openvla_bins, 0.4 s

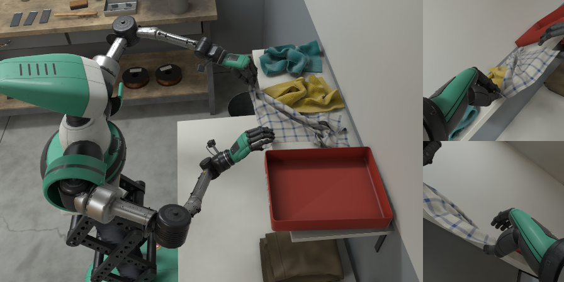R 192 -6 1413, 97 -9 24, 11 -70 -70, 52, tips 15 13 125, 21 80 125, 4 80 126, -12 81 121, -28 83 109. L 150 -216 1547, 55 68 48, -75 15 65, 0, tips 16 -43 124, 24 -51 126, 6 -47 125, -12 -47 122, -28 -49 109. Base. Camera 2241, -6 -67 -74

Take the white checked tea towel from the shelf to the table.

126 127 127 128 128 128 136 128 128 128 128 127 128 128 127 128 128 128 128 128 127 128 128 128 128 128 128 128 1 128 128 128 128 128 128 128 128 128 128 128 128 128 128 128 128 128 128
